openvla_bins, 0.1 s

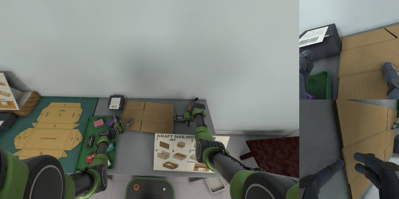R 213 167 1031, -68 33 65, -71 -51 -49, 18, tips 0 -18 145, 12 17 147, -12 17 147. L -211 143 1052, 9 -58 81, 94 32 12, 126, tips 0 74 147, 12 -74 147, -12 -74 147. Base. Camera 977, 0 -59 -81

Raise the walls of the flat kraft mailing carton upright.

119 128 130 127 133 120 38 128 128 128 128 128 128 128 128 128 128 128 128 128 128 128 255 128 128 128 128 128 128 128 128 128 128 128 128
